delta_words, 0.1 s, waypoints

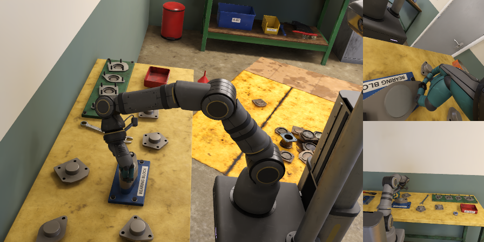R -82 770 764, 1 100 -3, 46 -3 -89, 4, tips 15 27 90, 15 50 91, 5 38 52. Base. Camera 836, 6 58 81, 99 -11 0

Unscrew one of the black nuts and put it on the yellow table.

R right 0 ccw 30 tipright 1 close 4t502514492i504483490m500500500 B500501500
